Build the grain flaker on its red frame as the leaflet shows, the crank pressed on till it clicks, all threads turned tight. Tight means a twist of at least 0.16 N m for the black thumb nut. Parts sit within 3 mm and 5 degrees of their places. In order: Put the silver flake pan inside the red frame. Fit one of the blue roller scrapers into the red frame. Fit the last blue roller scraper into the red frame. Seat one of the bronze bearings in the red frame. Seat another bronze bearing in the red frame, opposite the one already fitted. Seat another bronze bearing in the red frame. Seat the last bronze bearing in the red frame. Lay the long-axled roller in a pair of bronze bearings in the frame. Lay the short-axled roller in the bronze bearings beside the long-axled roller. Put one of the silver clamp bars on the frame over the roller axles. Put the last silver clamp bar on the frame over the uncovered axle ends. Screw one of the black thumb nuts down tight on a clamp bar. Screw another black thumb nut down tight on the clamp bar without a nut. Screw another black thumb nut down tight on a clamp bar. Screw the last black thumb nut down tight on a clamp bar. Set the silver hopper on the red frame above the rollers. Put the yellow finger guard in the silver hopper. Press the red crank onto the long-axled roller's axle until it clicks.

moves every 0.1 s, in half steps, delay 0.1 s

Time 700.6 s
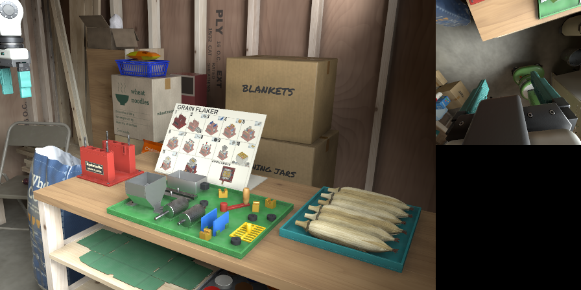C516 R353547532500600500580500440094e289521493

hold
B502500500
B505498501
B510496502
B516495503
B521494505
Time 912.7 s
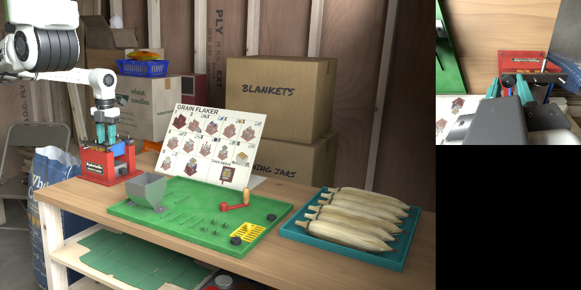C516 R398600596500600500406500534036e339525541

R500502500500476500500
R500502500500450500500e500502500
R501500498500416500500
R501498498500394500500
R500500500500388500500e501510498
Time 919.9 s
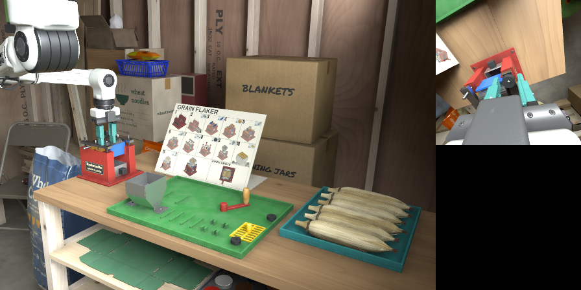C516 R398600596500600500431499428038e339528541

R503480497500498500500
R509462492500494500500
R532460470500480500500e499480504
R558472444500464500503e504486507
R574490426500454500500
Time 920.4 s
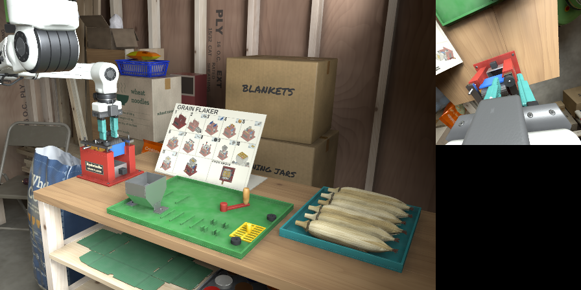C516 R402594592500600500438500421038e339525541

R579506421500450500500
R582514420500448500500
R579518421500448500500
R579520421500448500500e541534524
R579520421498448499500
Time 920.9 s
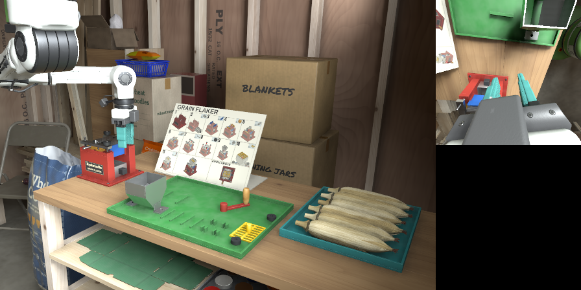C516 R423596572500600500479500402041e344531545

R581520421498448499500
R579520421500448500500
R579520421500448500500
R579520421500448500500
R581520421500448500500e587552517
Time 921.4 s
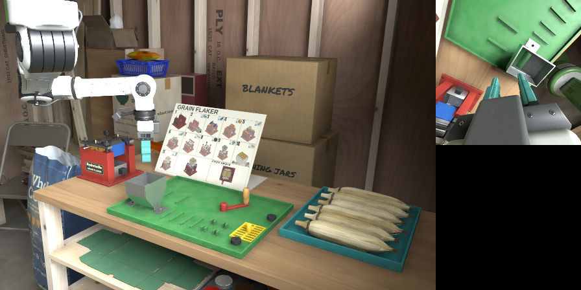C516 R444601551500600500525500403041e359543551

R580520419500448500500e592554512
R579520421500448500500e596552507
R579520421500450500500e601534512
R579518421500450500500e602530507
R579520421500448500500e606526501
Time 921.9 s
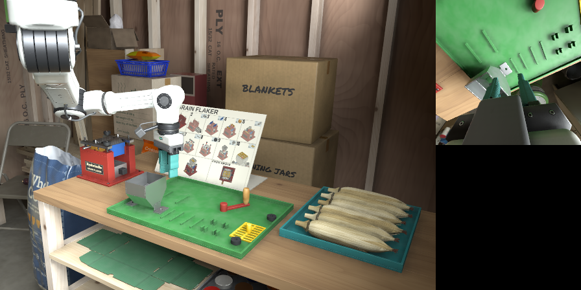C516 R465607531499600500566501425041e384555554

R581520421500448500500e607524496
R581520421501448498500e606526485
R579520421501448498500e605518483
R577520420501448498500e604520472
R579518421501450498500e600530458
